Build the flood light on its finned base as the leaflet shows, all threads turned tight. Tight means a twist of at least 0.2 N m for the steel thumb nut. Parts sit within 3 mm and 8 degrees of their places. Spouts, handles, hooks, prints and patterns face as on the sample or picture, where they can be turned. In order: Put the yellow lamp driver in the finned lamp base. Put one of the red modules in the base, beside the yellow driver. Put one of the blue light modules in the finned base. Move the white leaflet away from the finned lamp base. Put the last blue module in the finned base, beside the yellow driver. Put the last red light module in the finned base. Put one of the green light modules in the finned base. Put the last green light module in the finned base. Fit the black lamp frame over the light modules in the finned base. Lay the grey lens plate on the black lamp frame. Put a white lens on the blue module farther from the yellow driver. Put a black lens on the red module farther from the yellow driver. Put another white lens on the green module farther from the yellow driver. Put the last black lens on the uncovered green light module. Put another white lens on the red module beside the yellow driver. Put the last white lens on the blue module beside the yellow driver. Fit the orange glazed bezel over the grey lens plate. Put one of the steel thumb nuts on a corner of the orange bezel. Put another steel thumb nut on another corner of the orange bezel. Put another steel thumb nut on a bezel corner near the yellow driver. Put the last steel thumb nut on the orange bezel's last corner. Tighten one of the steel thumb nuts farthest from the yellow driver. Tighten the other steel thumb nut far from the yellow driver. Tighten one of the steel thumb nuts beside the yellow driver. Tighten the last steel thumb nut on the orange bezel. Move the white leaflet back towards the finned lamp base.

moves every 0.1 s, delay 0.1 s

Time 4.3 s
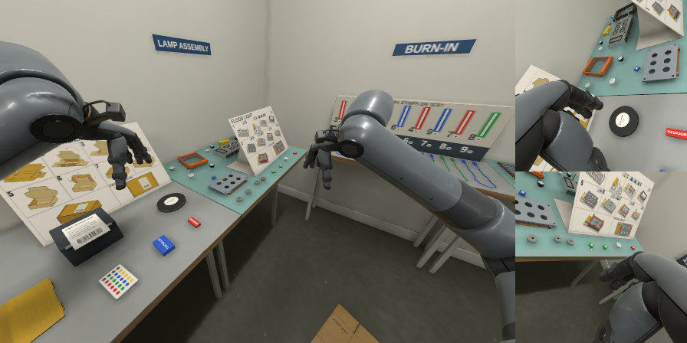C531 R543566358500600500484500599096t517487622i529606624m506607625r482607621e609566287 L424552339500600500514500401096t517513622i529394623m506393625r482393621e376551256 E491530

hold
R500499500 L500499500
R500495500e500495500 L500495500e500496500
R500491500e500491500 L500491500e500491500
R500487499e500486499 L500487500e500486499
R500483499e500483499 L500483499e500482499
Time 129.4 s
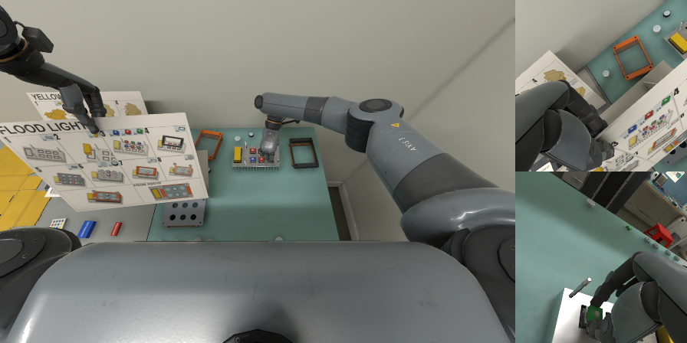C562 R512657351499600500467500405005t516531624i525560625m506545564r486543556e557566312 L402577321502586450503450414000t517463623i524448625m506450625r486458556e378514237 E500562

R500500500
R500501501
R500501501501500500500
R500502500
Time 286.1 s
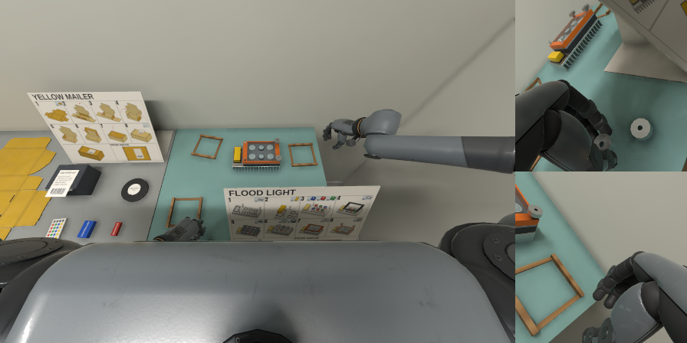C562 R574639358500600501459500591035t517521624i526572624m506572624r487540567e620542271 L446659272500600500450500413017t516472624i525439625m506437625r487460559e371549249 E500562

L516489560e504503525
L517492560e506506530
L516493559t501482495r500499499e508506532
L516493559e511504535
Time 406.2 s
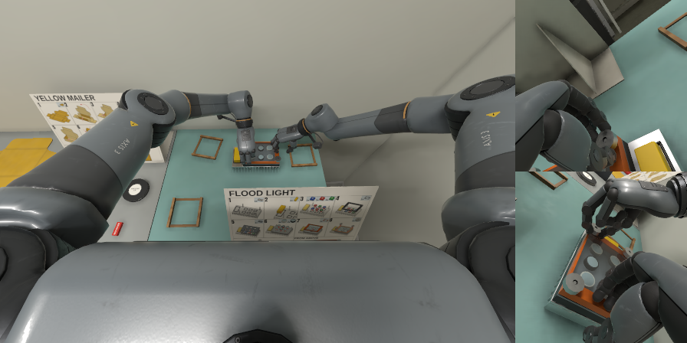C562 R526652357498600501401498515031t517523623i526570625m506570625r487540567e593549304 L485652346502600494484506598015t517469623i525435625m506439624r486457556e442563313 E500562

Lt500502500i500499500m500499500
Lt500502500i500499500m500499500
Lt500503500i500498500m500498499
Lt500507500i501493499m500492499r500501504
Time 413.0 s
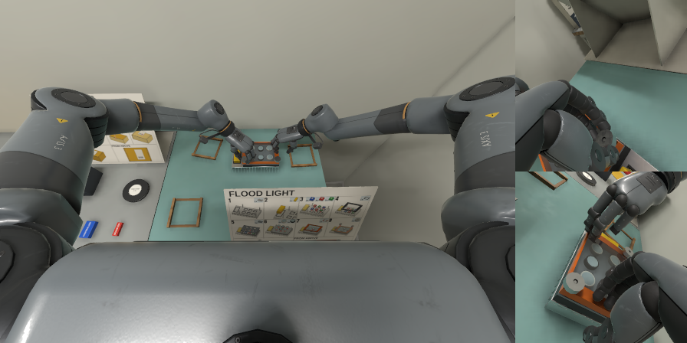C562 R526652357498600500401498515032t517523623i526571625m506571625r487540567e593549304 L484653346505600498409505541016t520469623i525434624m506439624r486457557e413557308 E500562

hold
Ri500506501
L499501501499501500500
L500501502499506500500
Ri500505501 L500501502500511500500t497472488
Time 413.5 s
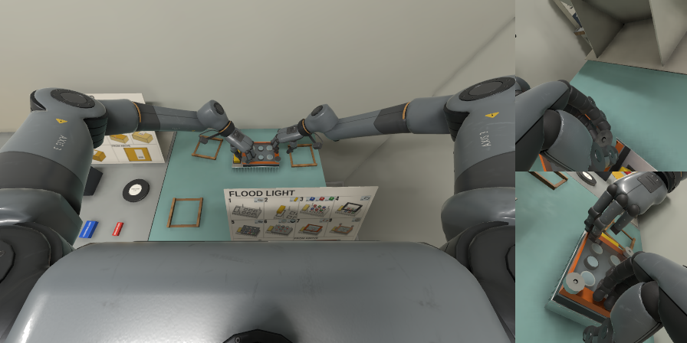C562 R526652357498600500401498515032t517523623i526571624m506571625r487540567e593549304 L484653346505600497410506542016t520469623i525434624m506439624r486457556e413557308 E500562

L500501502500514500500
L500501501500514501500
L499501500500508501500t505475490i499520493m500509496
hold
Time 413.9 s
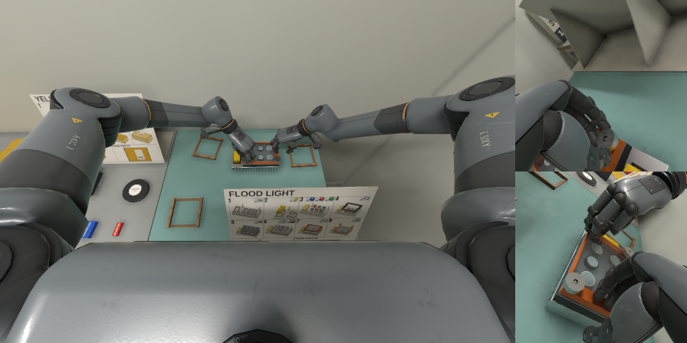C562 R526652356498600500401498515032t517523623i526571624m506571624r487540567e593549304 L484653346504600497419505558012t512467622i525434625m506443623r486457556e418559309 E500562

Ri500505502
Rm500499500 Lt506474490
L498501500500502500500
Ri500505501 L499501501500509500500
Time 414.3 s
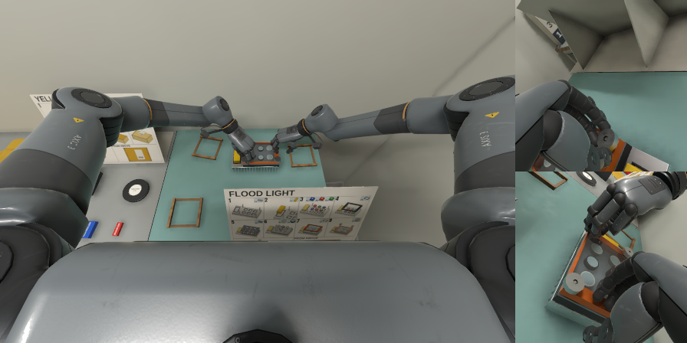C562 R526652357498600500401498515032t517523623i526571625m506570624r487540567e593549304 L484653346505600497419506559012t513467622i525434625m506443623r486457556e419559310 E500562

L500501501500515501500t507474490
Rm500501500 L500501501500518501500
L500501501500518500500i498521492m500506497
L499501500499512500500t504474489i498522492m500502499
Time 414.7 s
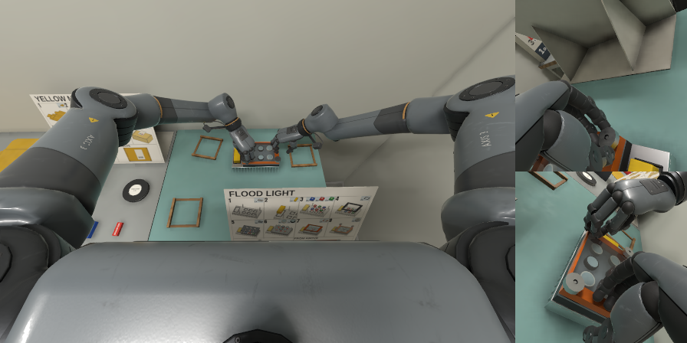C562 R526652357498600500401498515032t517523623i526571625m506570624r487540567e593549304 L485652347504600496434505575011t517467622i525432625m506447621r486457556e425560311 E500562

Li498523492m500498502
L497502500500501501500t507475489i498526491m500500502
Lt508477491i498524492m500507497
L499501501500500500500t509477491i498525491m500509495
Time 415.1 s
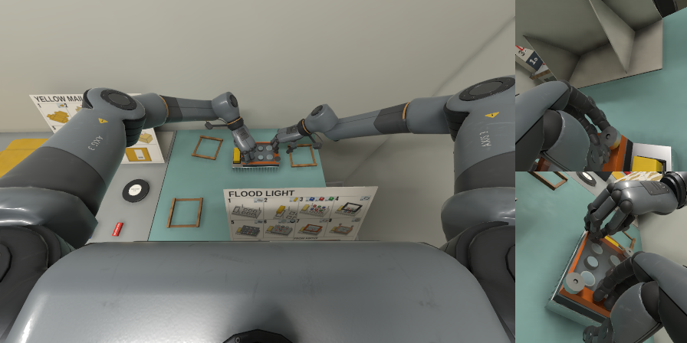C562 R526652357498600500401498515032t517523623i526571625m506571624r487540567e593549304 L485652347504600496439506579006t513463621i525433625m506448622r486457556e428561312 E500562

Ri500504501
Ri500503502 L498501501t509476490i498526491m500506497
hold
Lt508478492i498522493m500504498
L496502501t503491497i499509497m500501499
L495502500500500501500t500500499i500499500m500499500
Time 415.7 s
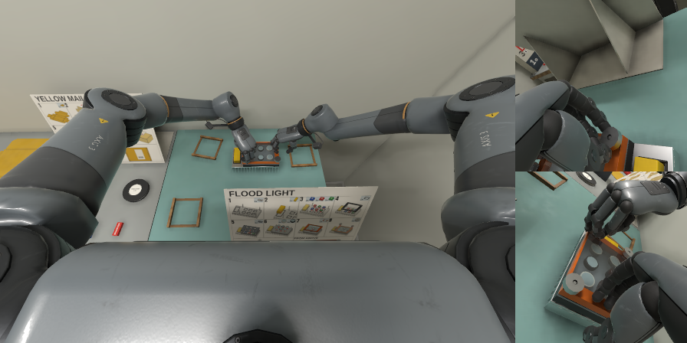C562 R526652357498600500401498515032t517523623i526570625m506571624r487540567e593549304 L486652347504600496439506579004t514464622i525434626m506453620r486457556e428561312 E500562

L495503500t500501500m500498500
Ri500505500 Lt501501500i500499499m500497500
Lt501502500i500499499m500497500
Lt501504500i500497499m500493501r500500501
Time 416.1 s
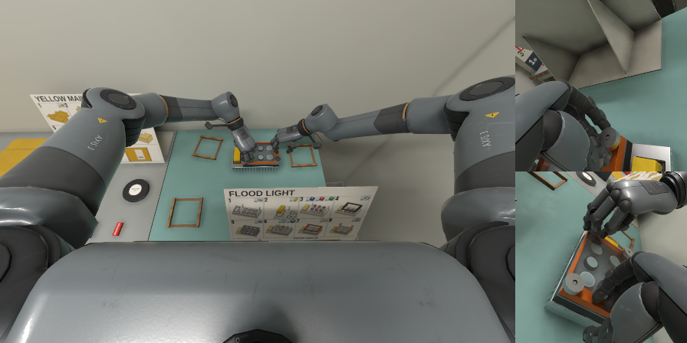C562 R526652357498600500401497515032t517523623i526570625m506571624r487540567e593549304 L485652347504600496440505579008t512466622i525431626m506452620r486457556e428561312 E500562

Lt503512501i501492499m500484503r500501505
Lt503511501i501492499m500474505
Lt503508501i501495500m500471506r500501505
Li500501500m500472506r500501505
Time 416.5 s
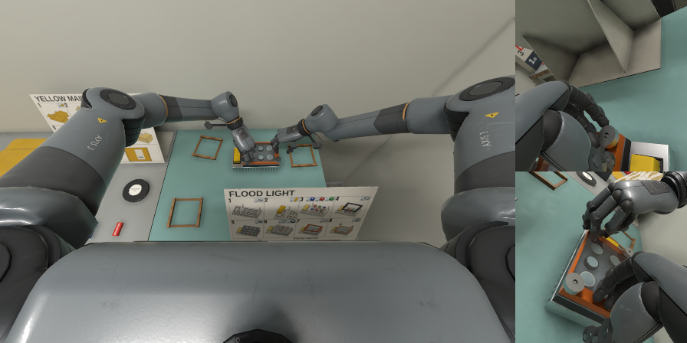C562 R526652356498600500401498515032t517523623i526571624m506571624r487540567e593549304 L485652347504600496439505579025t515475623i526424624m506444619r487458560e428560312 E500562

Li500504500m500490502r500501505
Li499506500m500504500r500501504
R503511499 Lm500509500
L501501502m500508500
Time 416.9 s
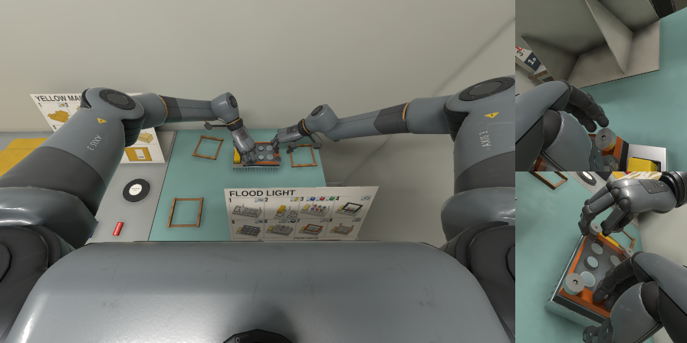C562 R526652357498600500401498515032t517523623i526570624m506571624r487540567e593549304 L485653347503600496439505579038t516478623i526426624m506421625r487459566e428561312 E500562

hold
hold
Ri500504502
R502511499 L501501502500498500500
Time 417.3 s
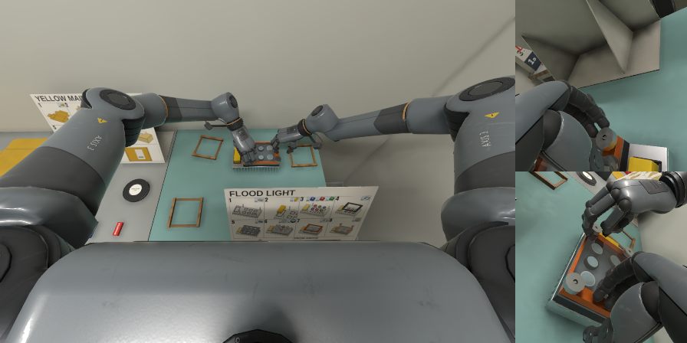C562 R526652357498600500401498515032t517523623i526571624m506571624r487540567e594549304 L485653347503600496439505579033t516478623i526428625m506429625r487460566e428561312 E500562

L499500501500483500500
R502512499 L497500499499465501500
L496500499499455500500
L498501499500452499500
